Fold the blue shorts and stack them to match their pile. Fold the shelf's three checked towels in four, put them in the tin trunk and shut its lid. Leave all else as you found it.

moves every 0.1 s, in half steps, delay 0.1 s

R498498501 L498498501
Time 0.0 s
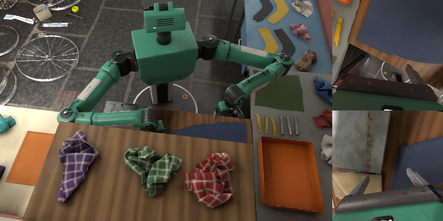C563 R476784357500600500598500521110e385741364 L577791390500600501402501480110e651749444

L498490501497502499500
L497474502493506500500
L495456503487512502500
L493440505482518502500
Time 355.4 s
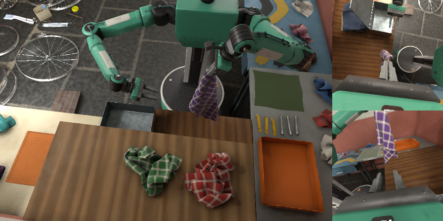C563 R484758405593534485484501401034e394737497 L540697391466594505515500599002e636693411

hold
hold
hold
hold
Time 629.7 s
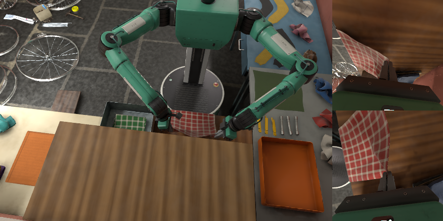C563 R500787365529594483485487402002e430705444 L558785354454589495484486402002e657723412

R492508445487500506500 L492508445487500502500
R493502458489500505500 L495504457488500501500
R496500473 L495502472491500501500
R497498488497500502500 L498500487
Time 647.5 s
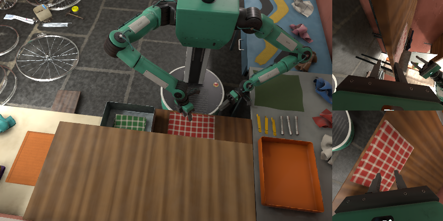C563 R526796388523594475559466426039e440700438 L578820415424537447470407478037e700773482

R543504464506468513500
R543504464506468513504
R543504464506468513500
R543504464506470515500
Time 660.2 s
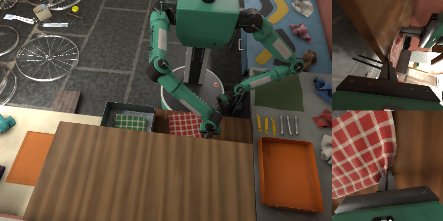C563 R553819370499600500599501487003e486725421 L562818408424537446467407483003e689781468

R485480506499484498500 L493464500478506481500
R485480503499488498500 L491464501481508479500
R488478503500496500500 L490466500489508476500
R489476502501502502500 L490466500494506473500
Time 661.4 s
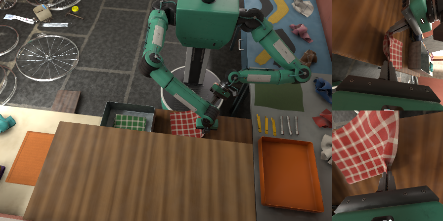C563 R546805371500600500600500490003e477716423 L557797407445564446421439508003e679763437

R487444502503504501500 L479440502496504469500
R486444500503504501500e492472506 L479440502496504469500
R486444500503504501500e493468507 L481440501497504471500
R484444501503504501500 L480438499497504471500
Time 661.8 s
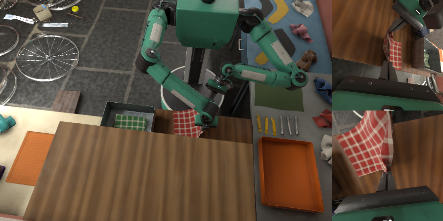C563 R544794371500600501599500487003e474709424 L553785407459574446410459512003e666755422

R479444502504508499500 L480438499496508473500e439440452
R472442502503514498500 L479436497498512475500e451438461
R464440500502518499500 L478438496499518481500e463444474
R461438503502522499500 L478438496499522484500e478448481
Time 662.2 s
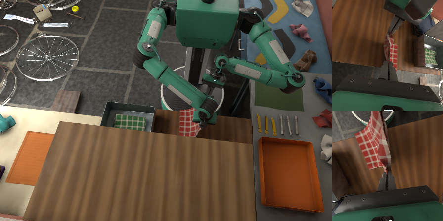C563 R540782370501600504598500481003e470703426 L549772406471579446404478519003e653743412

R458438502504522499500 L481438494498524487500e482450488
R458438502504522499500 L481438494498524487500
R458438502503522498500 L481440494498522487500
R459440504503524498500 L481440494498522487500
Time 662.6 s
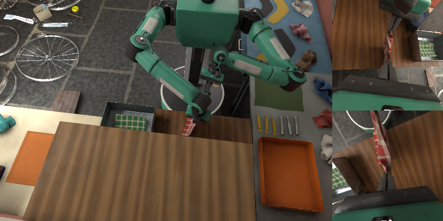C563 R531769370502600506594500466003e463696430 L545759404471582450407489535003e648732409

R457444505502526499500 L480442492499526488500
R456450506503526501500 L482448491500526490500
R455456509502528499500 L483456490500528493500
R456462510502530499500e469478521 L485462489499530496500
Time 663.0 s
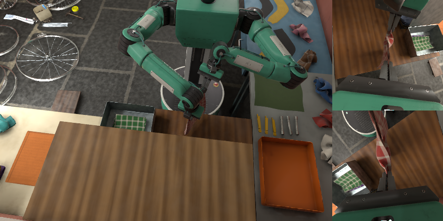C563 R522757371504600507586500449003e456690434 L541747402470585456414497551003e644723407

R455464512500530500500e470474523 L485466486501532497500
R455464512500530500500 L487464487503532498500
R457466512502532499500 L485468486502530496500
R460468513502532499500 L484470484501530497500
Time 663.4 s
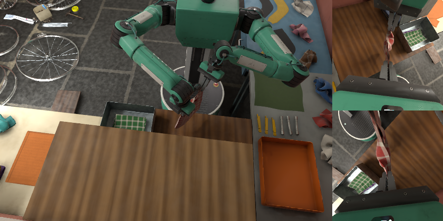C563 R512750373506600506573500431003e448685440 L538740399464586464428498570003e645720407

R461472514500532500500 L484472484501530497500
R464474515500530500500 L486474483501532497500
R466472514502530499500 L488474482499532496500
R467474515502530499500 L488474482499530496500
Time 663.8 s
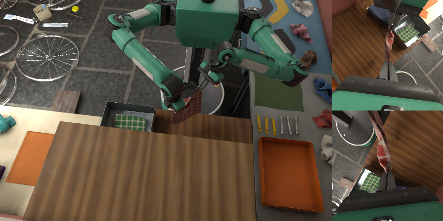C563 R504744375508600505554500416003e442681446 L534734395459587474446499584003e643719407

R469476514500530500500e482484524 L486476480499530496500
R469478511500532500500e484484523 L484480477501530497500e478492496
R472480512500532500500e485488520 L485482474501530497500
R471482510500532500500e484490518 L485482471501532497500
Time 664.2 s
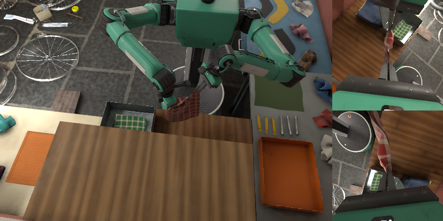C563 R497739378510599503534500406003e437678451 L531730390457589484466500594003e639718406

R472484509500530500500 L484484472499532496500
R477484509500530500500 L483484471499530496500
R481486511500532500500 L484488470499530496500
R483488511500532500500 L485490471501530497500
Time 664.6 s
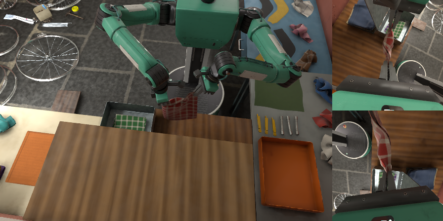C563 R491736380510599501512500401003e433676456 L527726384457590495489500599003e632716405

R487490509500528500500 L488490475501528497500
R490490507500522500500 L490490478499524498500
R492492506500518500500 L492492484499518498500
R495494506500512500500 L495494489499512498500
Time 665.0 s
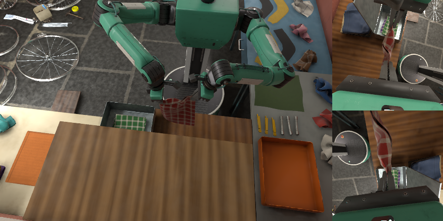C563 R488734381510599499491500400003e431674459 L524725377459591504510500600003e625715404

R498496504498506501500
hold
hold
hold
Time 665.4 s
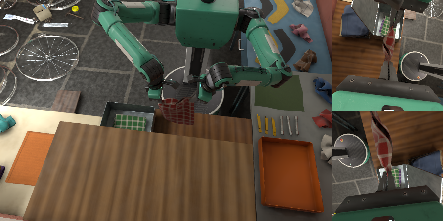C563 R487733382510599498485499401003e430673461 L523724376460592506515500599003e622715403

L501498502
hold
R504498502 L501498502500502500500
hold
hold
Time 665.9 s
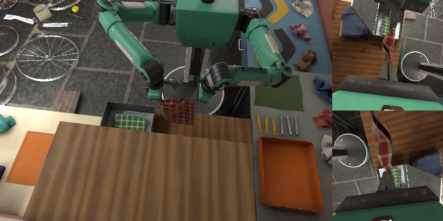C563 R487733382510599498485499401003e430673460 L523724376460592506516500599003e622715403

hold
hold
B500499500
B500493500
B500482500
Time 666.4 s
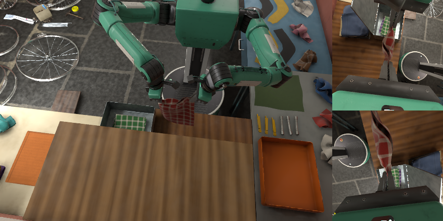C563 R487733382510599498485499401003e430673460 L523724376460592507516500599003e622715403

B500469500
B500457499
B500449499
B499442499
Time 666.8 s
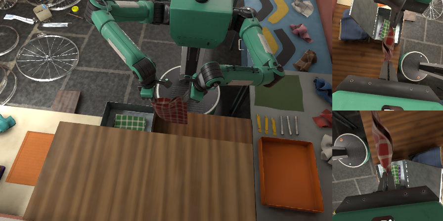C563 R476733383509600498485499401003e418673462 L512724377460591507516500599003e610715405

B499437499
B500435499
B500436499
R503498501 B500438499
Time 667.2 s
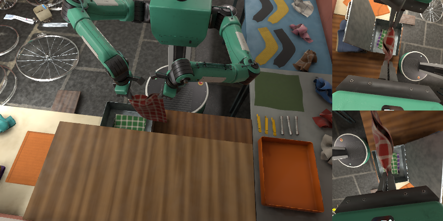C563 R449733388510599498485499401003e392673467 L485724382460592507516500599003e584715409

B500443499
B500451499
B500461499
B500473500
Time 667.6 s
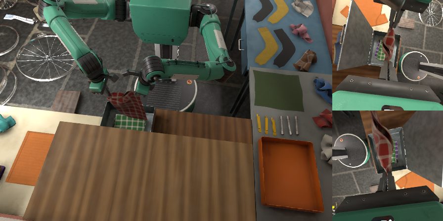C563 R423733392510599498484499401003e368673471 L459724386461592507516500599003e559715413

B500485500
hold
hold
hold
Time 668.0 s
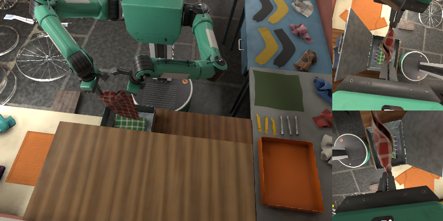C563 R416733393510599498484499401003e360673472 L452724387461592507516500599003e552715414

hold
hold
L501498502
R504498502
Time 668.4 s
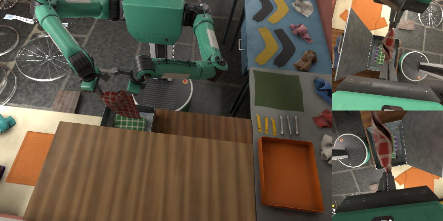C563 R416733393510599498484499401003e360673472 L452724387460592507516500599003e551715414

hold
hold
hold
hold
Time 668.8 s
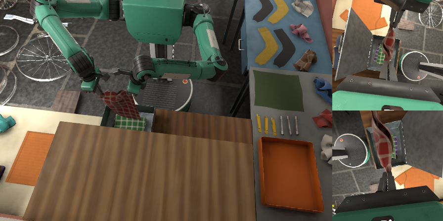C563 R417733393510599498484499401003e360673472 L452724387460592507516500599003e551715414

hold
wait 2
R500500490496500501500 L502502492494500502500
R500504478489500502500 L501506480489500502500
R500510464483500504500 L501510466485500506500
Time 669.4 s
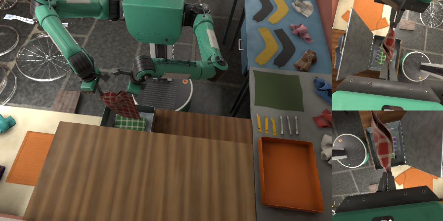C563 R416733391510599496485497401003e360673472 L452725385460591504516503599003e552715414

R497512453478500507500 L500512454478500507500
R498514448476502507500 L501514448476500507500
R498512448477502506500 L501514451476500507500
R496516452479500505500 L500518454477500506500
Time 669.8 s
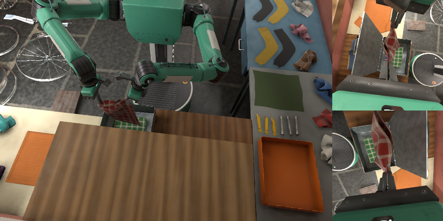C563 R416737381505598481485482403003e362674470 L452728375456589491516518597003e553717414

R496522459479500505500e510506486 L499522460479498505500
R497532468482500502500 L499532467483498504500
R498536475485500503500 L499540477486500505500
R498542482489500502500 L498544482489500502500
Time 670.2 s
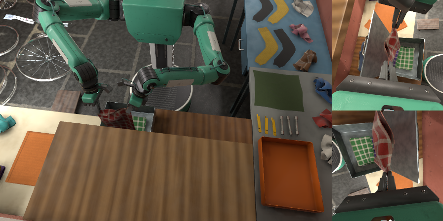C563 R415743372502595468485469406003e363675467 L451734367453585479515531594003e555721414

R498542487491500501500 L498544487491500501500e506520498
R500540493 L500540493
R500536500 L503536498
R501526502 L501528502
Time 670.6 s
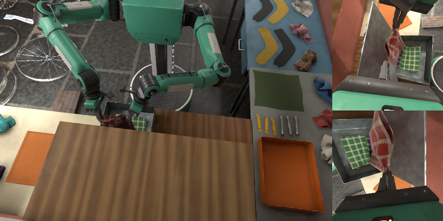C563 R414752369501593464486464408003e363679465 L451743364452584475515536592003e558726414

R501520502 L502520503
hold
hold
hold
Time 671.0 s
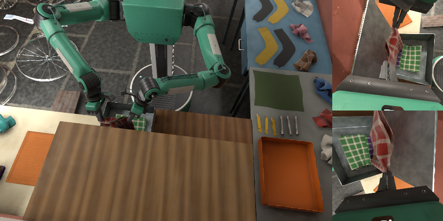C563 R414756369501593464486464408003e363681464 L451747364452584475515536592003e559729414

L499498503
R501498502
hold
hold
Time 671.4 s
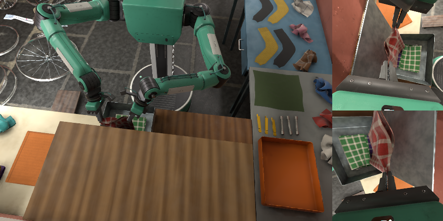C563 R414756369501593464486464408003e363681464 L451747364452584475515536592003e558729414

hold
hold
hold
hold
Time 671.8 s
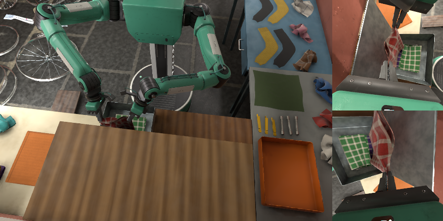C563 R414756369501593464486464408003e363681464 L451747364452584475515536592003e558729414

hold
hold
hold
hold
hold
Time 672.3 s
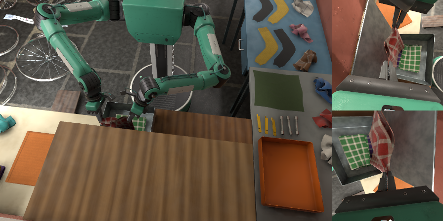C563 R414756369501593464486464408003e363681464 L451747364452584475515536592003e558729414

hold
R501504509 L503504508
R502512518500500500500 L504512517500500500500
R504520527503500501500e499502498 L505522528502500499500
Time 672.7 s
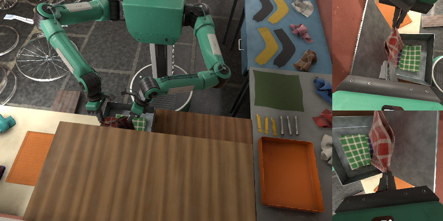C563 R414757370501593464486464408003e363681464 L451748365452584475514536592003e559729414

R507524532504500499500e499502498 L505526535504500499500
R507522539506500498500 L508522540507500500500
R508520543508500497500e483516504 L509518545507500500500
R507516546509500499500e478526503 L508516550508500497500
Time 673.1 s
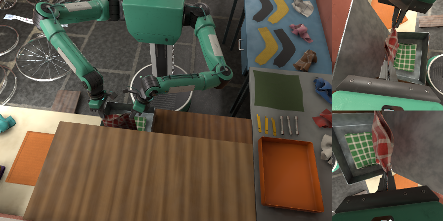C563 R415762377502594467485468406003e361681466 L452753372452585478514532594003e562732415

R505516547507500500500e481522504 L507516549508500497500
R506518544507500500500 L507518546507500500500
R508520543507500500500 L509520545507500500500
R508522540506500498500 L509522545506502498500
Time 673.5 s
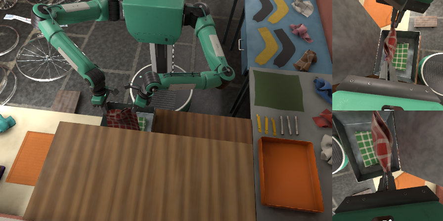C563 R417766387503596473485473405003e357684468 L454758382453586483514527595003e565735416

R507522539506500498500 L508522543506502498500
R505522540506500498500 L508522543507500500500
R507524542507500500500 L508522543507500500500
R507526539507500500500 L507526542506500498500
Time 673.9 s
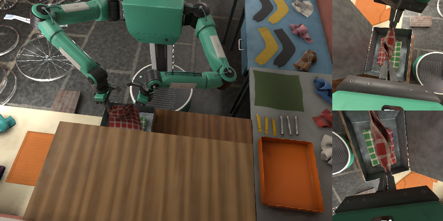C563 R418771395504597477485478404003e354685469 L455763391453588487515522596003e568738417

R506530534507500500500 L506530537506500498500
R505532533506500498500e499508496 L505532535509500499500
R505532533506502498500e499510496 L505532535509500499500
R505532533509500499500e493528493 L505534535507500500500
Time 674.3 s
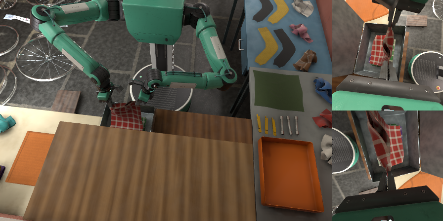C563 R419778402504598482485483403003e353687469 L456769399454589492515517597003e570742418

R504534531509500499500e487542492 L506534534507500500500
R502532525507500500500e490534492 L506532527509500499500
R504528519506500498500 L503530522508500497500
R505522514506500498500 L503524515506500498500
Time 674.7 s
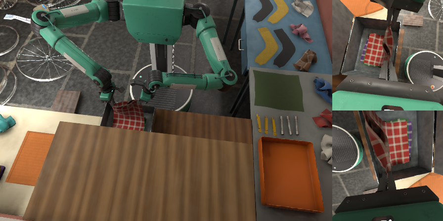C563 R420785408505599488485488402003e351693468 L458777405455589497515511598003e572747419

R502516511504500499500 L502516511
L502508506503500501500
hold
R501498502
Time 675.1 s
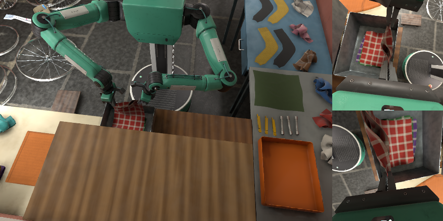C563 R420788409506599490485491402003e351695467 L458780407456590499515509598003e572749420

hold
hold
hold
L503498501
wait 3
R502506499 L501502494499500498500
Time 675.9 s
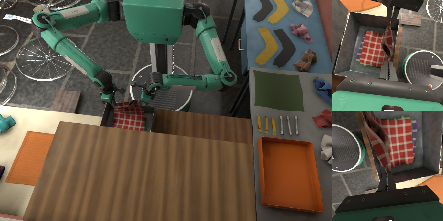C563 R420788409506599490485491402003e351695467 L458780407455590499515509598003e572749420

R503514493501500502500 L501508487498500497500e493496497
R502524489504500502500 L501514477497500495500e492492496
R503528486504500502500 L501518470497500495500
R503526483504502502500 L499520467495500496500
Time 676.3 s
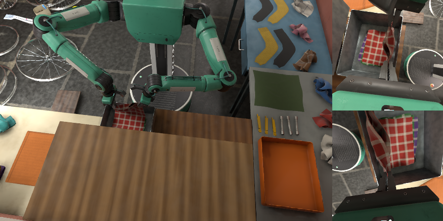C563 R421792407505600492485493401003e353697465 L458783403458591497515510598003e571748420

R503522483 L497520468492498496500
R502520482503500501500 L500522468492498496500
R500522483503500501500 L500522468492500496500
R500520483503500501500 L500522468493500497500
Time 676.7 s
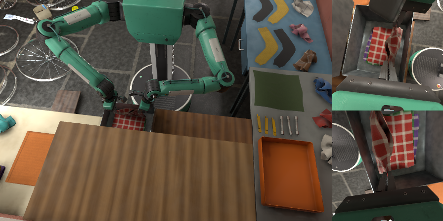C563 R421797403504600495484495401003e356700461 L457788395461592493515514598003e569749419

R502520482501500502500 L500522468493498497500
R501518480501500502500 L500524471492498498500
R500518483502500503500 L498526472491500497500
R500518483 L498528472491500497500
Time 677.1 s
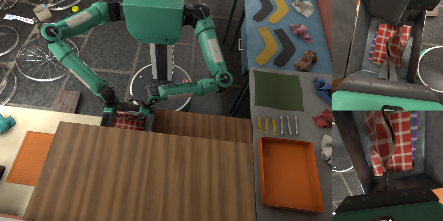C563 R421802399503600496485497401003e358704457 L457793388463592488515519597003e567750419

R499518481501500502500 L499526474492500498500
R500516483 L501528473490498500500
R502516484501500502500 L499528474490498500500
R502512484 L499528477492500498500
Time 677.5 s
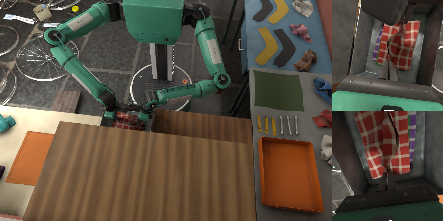C563 R421806395502600497485498401003e361707454 L457800382464591481515525596003e565752419

R501512487501500502500 L499530477492500498500
R500510490 L501526480492500498500
R502508492 L500522483493498500500
R501504494 L501516487494498502500
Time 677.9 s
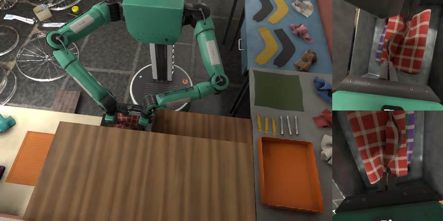C563 R421809391501600498485498401003e364709452 L456806377465591476515530594003e564755420

R501504497499500503500 L502512492496500501500
L501506497
hold
L501498502
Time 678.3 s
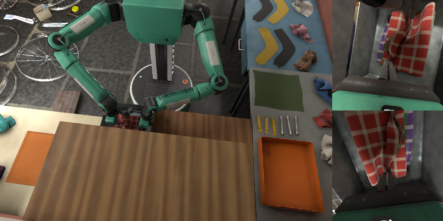C563 R421810391499600498485498401003e365710451 L456808375465590474515532593003e563756420

hold
R501498502
R501504502
R501510502
R501512502
R501510502
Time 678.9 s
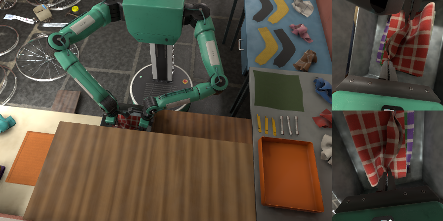C563 R421811391499600498485498401003e365711451 L456808375465590474515532593003e563757420

hold
R501502502
hold
hold
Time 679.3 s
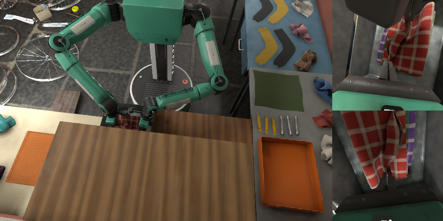C563 R421813390499600498485498401003e365712450 L456808375465590474515532593003e563756420

R499500503
hold
R501500497
R500500493500500500510
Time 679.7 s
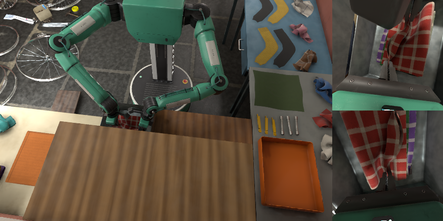C563 R420814390499600498485498401003e365712450 L456808375465590474515532593003e563756420

R500500493
R499500496500500500508
R499498496
R499496496500500500506
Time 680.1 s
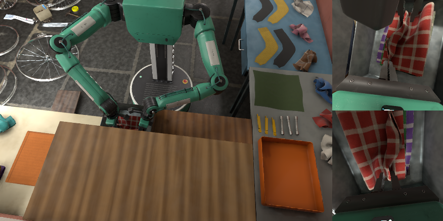C563 R420814389500600498485498401019e366713450 L456808375465590474515532593003e563757420

R499496496
R499498496500500500506
R501500494
R500500493500500500506
